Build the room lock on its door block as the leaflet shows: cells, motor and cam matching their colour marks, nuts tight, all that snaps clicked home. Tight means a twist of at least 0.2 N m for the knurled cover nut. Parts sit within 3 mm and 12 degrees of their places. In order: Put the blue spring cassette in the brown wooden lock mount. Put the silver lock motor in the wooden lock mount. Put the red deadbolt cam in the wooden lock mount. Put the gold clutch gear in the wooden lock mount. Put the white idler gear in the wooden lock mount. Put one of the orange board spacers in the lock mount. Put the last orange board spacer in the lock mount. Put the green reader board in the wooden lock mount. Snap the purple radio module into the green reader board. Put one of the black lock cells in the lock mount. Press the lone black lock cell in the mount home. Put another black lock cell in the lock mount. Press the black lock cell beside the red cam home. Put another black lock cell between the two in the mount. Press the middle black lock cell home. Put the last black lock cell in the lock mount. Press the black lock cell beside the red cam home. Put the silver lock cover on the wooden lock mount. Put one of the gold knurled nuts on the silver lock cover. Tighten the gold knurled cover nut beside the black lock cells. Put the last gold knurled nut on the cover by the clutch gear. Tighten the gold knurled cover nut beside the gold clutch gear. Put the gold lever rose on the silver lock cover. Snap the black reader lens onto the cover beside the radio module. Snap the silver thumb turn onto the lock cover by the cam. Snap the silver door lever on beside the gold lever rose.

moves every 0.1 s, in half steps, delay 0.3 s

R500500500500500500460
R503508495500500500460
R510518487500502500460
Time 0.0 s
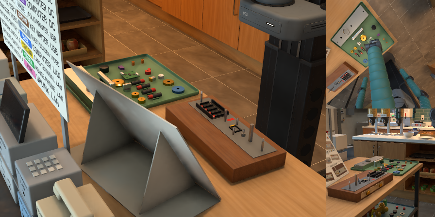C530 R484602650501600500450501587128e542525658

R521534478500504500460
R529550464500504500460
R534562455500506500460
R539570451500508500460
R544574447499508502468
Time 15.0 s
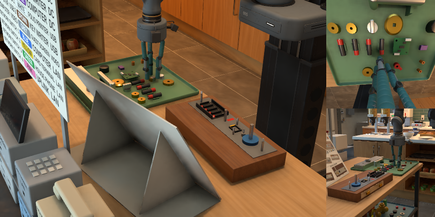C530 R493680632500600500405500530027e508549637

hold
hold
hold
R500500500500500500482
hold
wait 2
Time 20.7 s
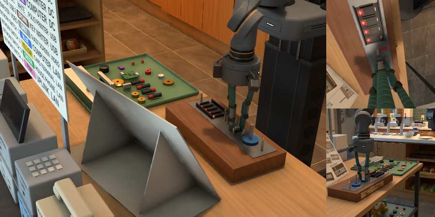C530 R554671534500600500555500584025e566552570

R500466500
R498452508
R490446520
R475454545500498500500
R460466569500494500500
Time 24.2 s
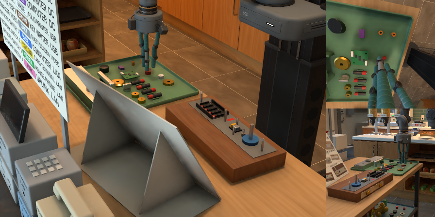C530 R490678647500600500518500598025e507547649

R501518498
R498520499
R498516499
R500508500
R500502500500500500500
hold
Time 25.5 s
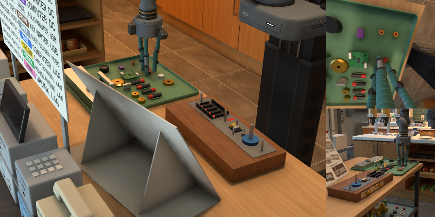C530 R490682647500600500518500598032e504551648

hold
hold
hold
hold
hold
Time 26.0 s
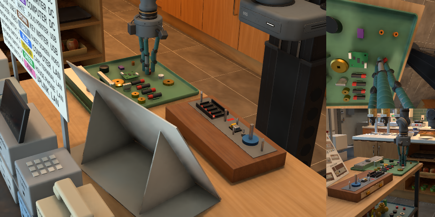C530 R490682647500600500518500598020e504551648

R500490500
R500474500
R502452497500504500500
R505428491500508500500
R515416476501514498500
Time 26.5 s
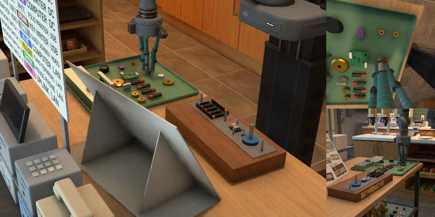C530 R490680647500600500518500598020e505550648

R528414454501518498500
R538430434501520498500
R547450416499524497500
R552474408499524497500
R554488404498526499500
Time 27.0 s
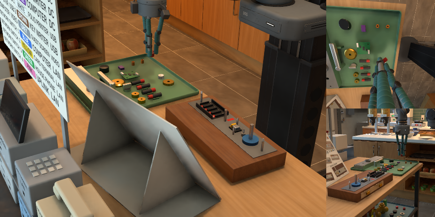C530 R494660639499600500530500596020e521536645

R554496404498526499500
R555500402498528499500
R555500402498528499500
R554500404498528499500
R554500404498528499500
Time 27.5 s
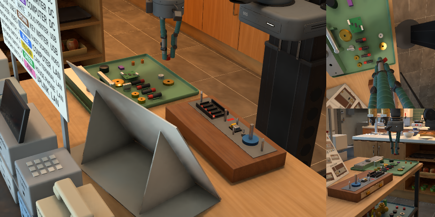C530 R508654614500600500552500585020e536530629

R554500404500528500500
R555500402500526500500
R555500402497526501500
R554500404497524501500
R552500403498524499500
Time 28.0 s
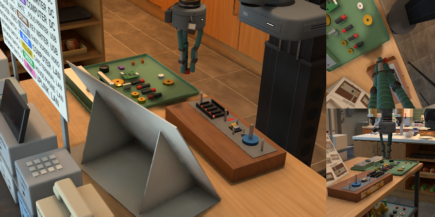C530 R524654588500600501573499568020e548531610

R554502404498522499500
R554504404497518501500
R550506411497514501500
R544512424498510499500
R533518443
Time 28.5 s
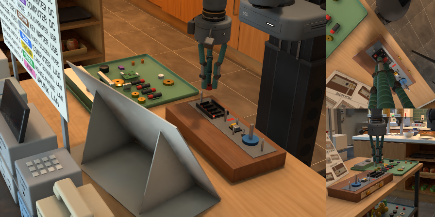C530 R539655561500600501586500550020e559535593

R519520462
R510516480497500501500
hold
R500502500
hold
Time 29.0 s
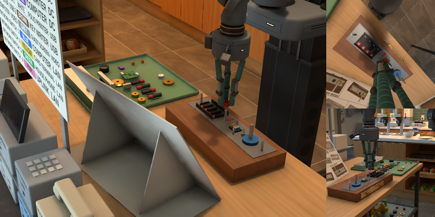C530 R548659545500600501589499545020e566542581

hold
hold
hold
R498508499500498500500
R497516498500496500500
R498516496500496500500
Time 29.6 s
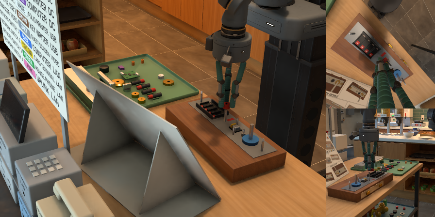C530 R549660544500600500589500545020e566542580

R499512497
hold
hold
hold
R500514500
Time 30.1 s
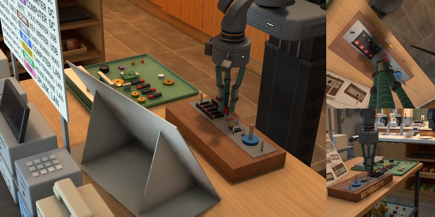C530 R548663544500600500588500547020e565544579

R500528500
R498532499
R500530500
R500522500
R500514500
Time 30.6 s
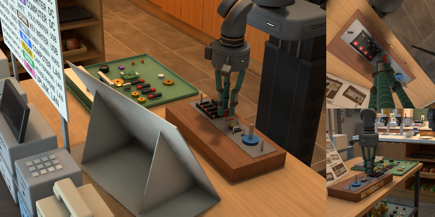C530 R548667544500600500588500547020e564546577

R500506500
hold
hold
R500504500500500500510
R500504500500500500506
hold
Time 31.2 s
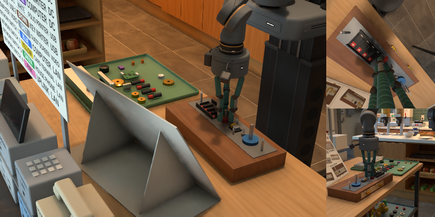C530 R548671544500600500588500547020e563549575

hold
R500490500
R500476500
R499464502
R499460502
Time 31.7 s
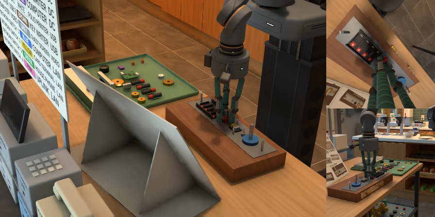C530 R548671544500600500588500547026e563549575

R500468500
R501478498
R500488500
hold
hold
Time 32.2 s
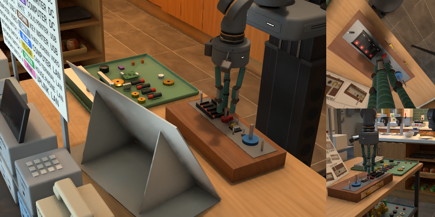C530 R548663544500600500588500547026e565544579

hold
R495490509500500500524
R489478522
R479476546
R468482567
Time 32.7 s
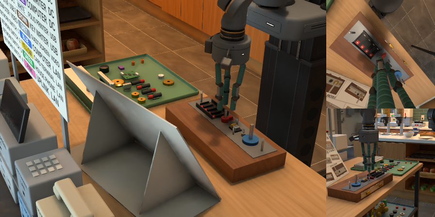C530 R548661544500600500588500547026e565543579

R459488583
R455494592501498498500
R455498597
R455500597
R454500594502500501500
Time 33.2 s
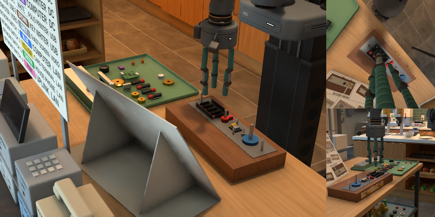C530 R540656561500600499588500547050e562537590

R454500594
R456500595503498499500
R455500597
R453502596
R454504594502500501500
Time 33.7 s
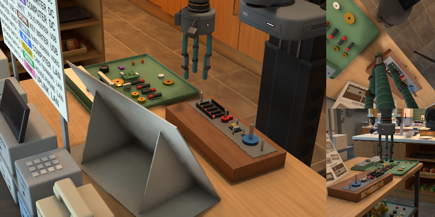C530 R527656587500600499588500548050e552532606

R455514592
R459526590
R462544580
R467562569502498501500
R477568545
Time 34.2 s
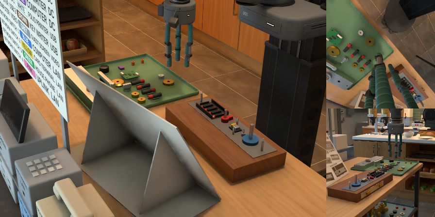C530 R515658613500600499587500549050e540531622

R488566523
R495550509e465542492
R497532501e486530492
R498514499e499514494
R500504500e508506495
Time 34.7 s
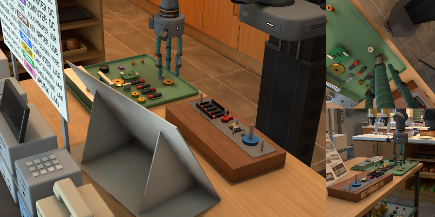C530 R508675626500600500587500550050e520542629

Re508502498
hold
R498498499
hold
hold
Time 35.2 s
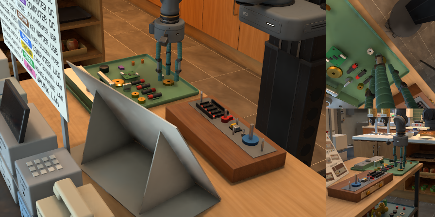C530 R508678626500600500587500550050e518546628

R502508501
R502518504e494516499
R501520503e494518499
R500516500e495518497
R500510500
hold
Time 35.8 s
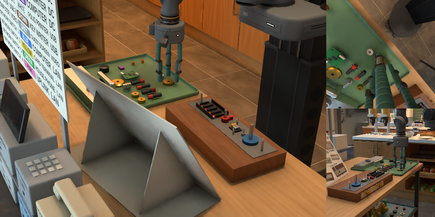C530 R508680627500600500587500550050e518548628

hold
R498500499
hold
hold
hold
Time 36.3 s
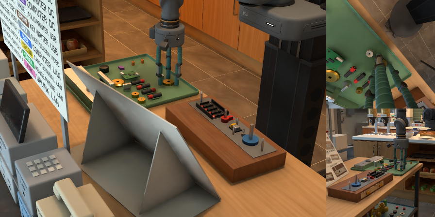C530 R508682627500600500587500550050e517550628

R500500500500500500477
hold
hold
hold
hold
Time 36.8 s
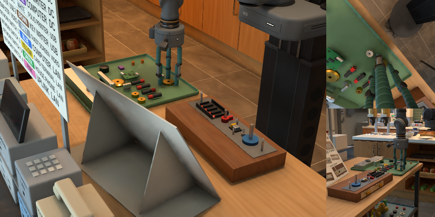C530 R508683627500600500587500550046e517550628

hold
hold
hold
R500490500
R500474500
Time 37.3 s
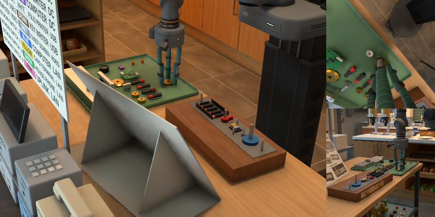C530 R508683626500600500587500550036e517550628

R503452499
R504430498
R507416488
R513408471
R524418449501502498500
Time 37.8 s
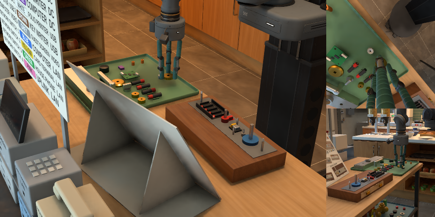C530 R508675626499600500587500550036e521545628

R535436428
R541458415
R544476405
R547490404498502499500
R545496403
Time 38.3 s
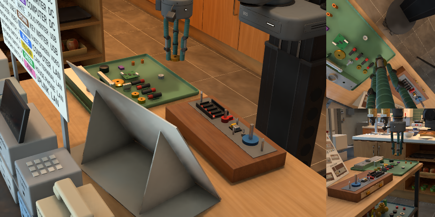C530 R515653613499600500587500549036e543530624

R546498402
R548500403
R548500403
R545500403498502499500
R545498403
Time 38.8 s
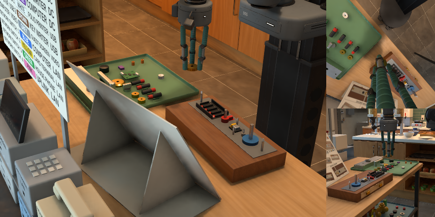C530 R528651587500600501588500548036e556530609

R548500403
R547500404497500501500
R545500403
R545498403497502501500
R545498403
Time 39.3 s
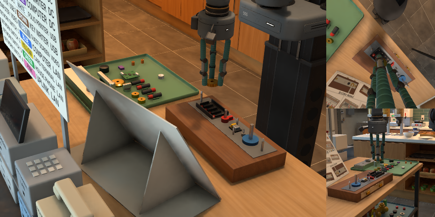C530 R541651560500600501588499547036e564534594

R547502404
R548504403
R544508410
R535512423
R526516443
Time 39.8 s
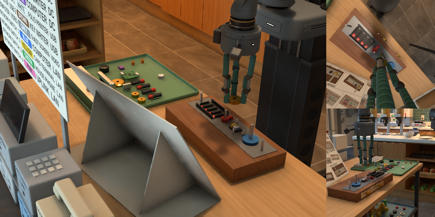C530 R554652534500600501589500546036e572542579

R515518464
R507514481
R501508494
hold
hold
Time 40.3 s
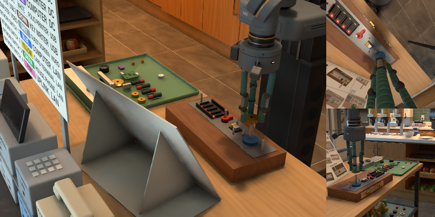C530 R562656518500600501589500546036e577553567

hold
hold
R502508501500502500500
R502516501
R502516501
R500512500
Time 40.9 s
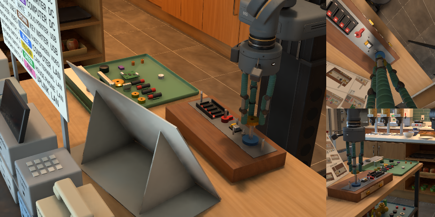C530 R562656517500600500589500546036e577553567

hold
R500502500
hold
hold
R500516500
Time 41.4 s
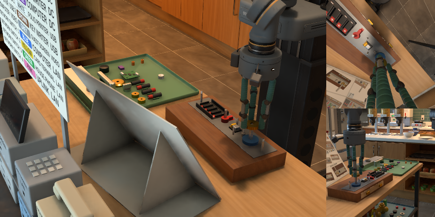C530 R562660517500600500589500545036e577555566

R500532500
R500538500
R500536500
R500526500
R500516500
hold
